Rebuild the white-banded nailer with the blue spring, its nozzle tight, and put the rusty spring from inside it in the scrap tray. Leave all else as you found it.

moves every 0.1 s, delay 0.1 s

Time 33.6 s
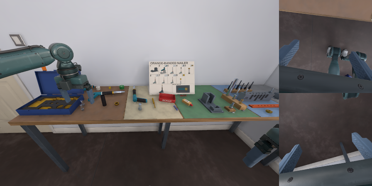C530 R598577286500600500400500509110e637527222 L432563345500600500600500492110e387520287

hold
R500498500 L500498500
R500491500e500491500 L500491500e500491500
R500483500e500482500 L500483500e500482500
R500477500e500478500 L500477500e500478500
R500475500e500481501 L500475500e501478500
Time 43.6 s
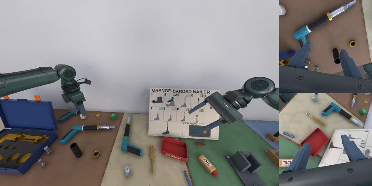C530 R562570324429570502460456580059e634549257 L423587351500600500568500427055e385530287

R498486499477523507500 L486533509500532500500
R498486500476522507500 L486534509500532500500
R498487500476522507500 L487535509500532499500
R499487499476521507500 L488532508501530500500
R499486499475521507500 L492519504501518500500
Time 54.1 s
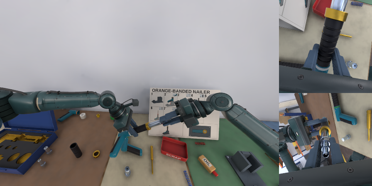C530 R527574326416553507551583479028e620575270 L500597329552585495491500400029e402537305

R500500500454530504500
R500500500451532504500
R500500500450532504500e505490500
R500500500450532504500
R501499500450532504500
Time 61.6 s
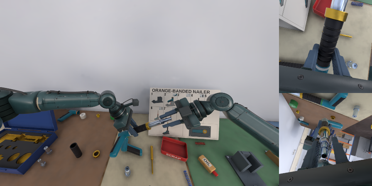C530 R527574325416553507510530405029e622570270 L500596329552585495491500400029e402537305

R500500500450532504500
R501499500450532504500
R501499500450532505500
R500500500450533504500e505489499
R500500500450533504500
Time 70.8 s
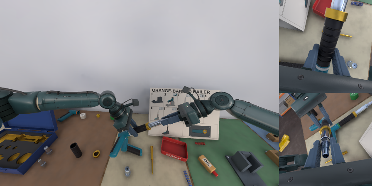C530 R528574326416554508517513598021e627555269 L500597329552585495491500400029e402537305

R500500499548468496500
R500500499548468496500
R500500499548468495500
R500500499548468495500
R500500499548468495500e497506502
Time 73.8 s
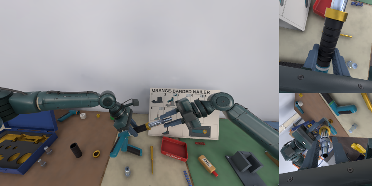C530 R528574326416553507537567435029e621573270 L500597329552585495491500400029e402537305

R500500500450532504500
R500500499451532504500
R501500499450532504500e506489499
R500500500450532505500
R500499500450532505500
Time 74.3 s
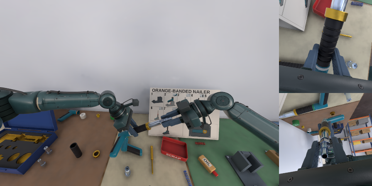C530 R528574326416553507481483403029e623568270 L500596329552585495491500400029e402537305

R500500500450532504500
R500500500450532504500
R500500500450532504500e505489499
R500500499450532504500
R501499499450533504500
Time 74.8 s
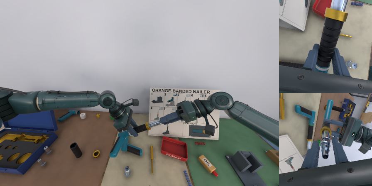C530 R528574326416553507446418481029e625563270 L500596329552585495491500400029e402537305

R500499500451533504500
R500500500451532504500
R500500500450532505500e503489500
R500500500450532505500
R500499500450532504500
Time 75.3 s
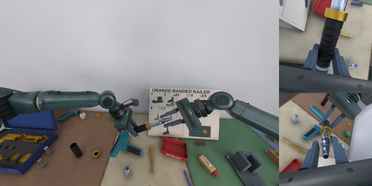C530 R528574326416553507473446580029e627558270 L500597329552585495491500400029e402537305

R501500499450532504500
R501500499450532504500
R500500500450532504500
R500500500454531504500e502487500
R500500500471519502500
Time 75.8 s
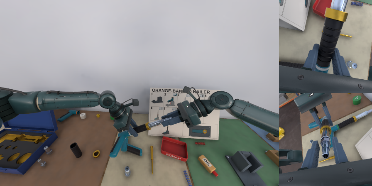C530 R528574326416554507529534590029e628552269 L500597329552585495491500400029e402537305

R500499499490507501500
hold
hold
R500500500500499500471
hold
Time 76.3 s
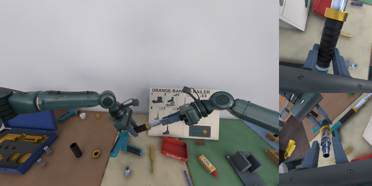C530 R528574325416553507534542584024e628552270 L500596329552585495491500400029e402537305

hold
hold
R500500500504498500500
R500500500521487498500
R500500499539475497500
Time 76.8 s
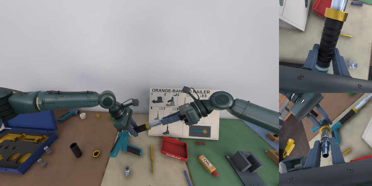C530 R528574326416554507527530592021e628553269 L500596329552585495491500400029e402537305

R500500499546470496500
R499499499548469496500
R499499499548468496500
R499500499548468496500
R500500499548468496500e497507501
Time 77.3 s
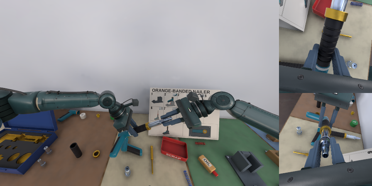C530 R528574326416553508473445579021e627559269 L500596329552585495491500400029e402537305

R500500499548468495500
R500500499548468495500
R500501499548467495500
R500501499548468495500
R500500499548468495500
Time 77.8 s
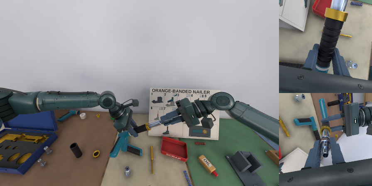C530 R528574326416553508447417482021e625564269 L500597329552585495491500400029e402538305

R500500499548468495500e497506502
R500500500549468495500
R500500499549468496500
R500500499548469496500
R500500499548469496500
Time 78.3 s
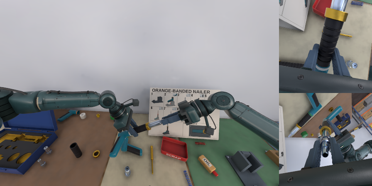C530 R528574326416553508478479405021e623568269 L500597329552586495491500400029e402537305

R499500499548468496500e496507501
R500500499548468496500
R500500499548468495500
R500500499548468495500
R499500499548467495500
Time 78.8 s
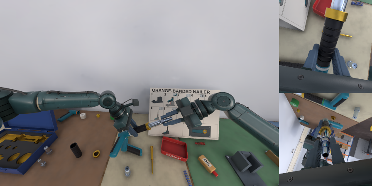C530 R528573326416553508533563430021e621573270 L500597329552585495491500400029e402537305

R500501499548468496500
R500500499545470496500e497505501
R501499500528481497500
R502497500510493499500
R502498500
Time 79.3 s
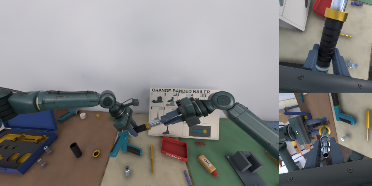C530 R529573325416554507554584496021e619575270 L500596329552585495491500400029e402537305

hold
hold
R508495499
R517489498
R527483497
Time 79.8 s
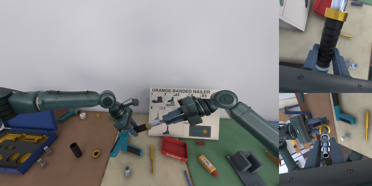C530 R532571325416554507553584496021e621574268 L500596329552585495491500400029e402537305

R534480497
R538489497496503496500
R540502497491506491500
R542519497486511486500
R544533498482515482500
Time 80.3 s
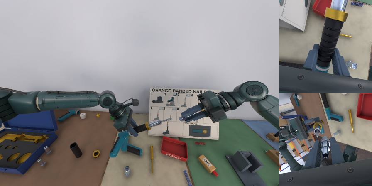C530 R553569324424564507562576481021e629566260 L500596329552585495491500400029e402537305

R545539498481517479500e510485487
R545539497482519478500e508486489
R545538497484520478500e506490491
R546538497486521478500
R546537498489522478500
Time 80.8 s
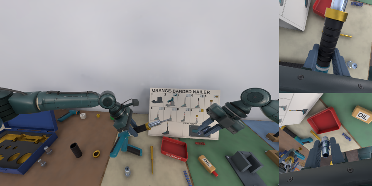C530 R578591322457590504569535437021e633560255 L500597329552585495491500400029e402537305

R546537497491523478500
R546536497492524478500
R544535497494523479500
R534535498497518483500
R522535498498511489500
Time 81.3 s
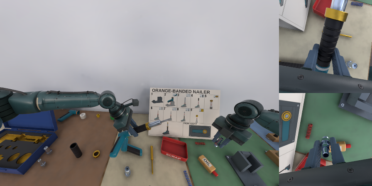C530 R601611321495600501543503410021e633561252 L500597329552585495491500400029e402537305

R510535499499505495500
R503532500
R500520500
R499506500501500500500
hold
